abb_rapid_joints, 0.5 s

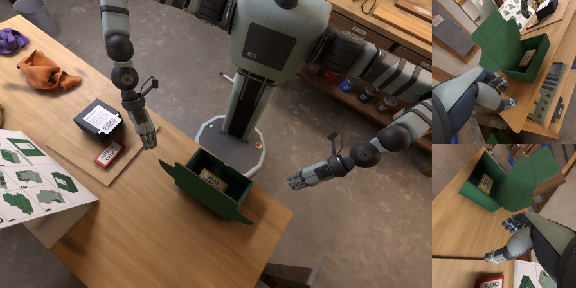R joints 133 59 32 114 30 -9 -91, 473 -254 144, 3 -8 -100, 62 79 -4, 68, tips 13 -2 105, 18 80 106, 4 80 105, -10 80 102. L joints 108 85 69 125 41 -7 -84, 417 240 161, -1 -22 -98, -76 64 -13, 26, tips 13 -20 104, 17 -59 105, 4 -59 105, -10 -59 102. Torso joints 764. Base. Camera 740 19 805, -45 -8 -89, -37 92 11
T_ROB_R: MoveAbsJ [133.3,59.4,32.3,114.0,29.7,-8.9,-90.8], vmax, fine, tool0;
T_ROB_R: g_MoveTo 68.5;
T_ROB_R: Set_thumb [12.8,-1.5,104.6];
T_ROB_R: Set_index [17.6,79.6,105.5];
T_ROB_R: Set_middle [3.5,79.5,105.4];
T_ROB_R: Set_ring [-10.3,80.3,102.1];
T_ROB_L: MoveAbsJ [108.4,84.6,68.6,125.1,41.2,-7.5,-84.1], vmax, fine, tool0;
T_ROB_L: g_MoveTo 26.3;
T_ROB_L: Set_thumb [12.8,-19.9,104.4];
T_ROB_L: Set_index [17.3,-58.6,105.1];
T_ROB_L: Set_middle [3.5,-59.0,105.1];
T_ROB_L: Set_ring [-10.5,-59.2,102.3];
Set_torso [763.6];
Set_base [0.0,0.0,0.0];

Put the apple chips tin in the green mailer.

T_ROB_R: MoveAbsJ [120.6,49.1,28.9,76.2,20.6,-49.4,-116.1], vmax, fine, tool0;
T_ROB_R: g_MoveTo 68.6;
T_ROB_R: Set_thumb [12.9,-1.5,104.6];
T_ROB_R: Set_index [17.6,79.5,105.5];
T_ROB_R: Set_middle [3.5,79.7,105.4];
T_ROB_R: Set_ring [-10.3,80.8,102.0];
T_ROB_L: MoveAbsJ [108.4,84.6,68.6,125.2,41.3,-7.5,-84.1], vmax, fine, tool0;
T_ROB_L: g_MoveTo 26.5;
T_ROB_L: Set_thumb [12.6,-19.9,104.4];
T_ROB_L: Set_index [17.3,-58.3,105.2];
T_ROB_L: Set_middle [3.6,-59.0,105.0];
T_ROB_L: Set_ring [-10.4,-58.9,102.5];
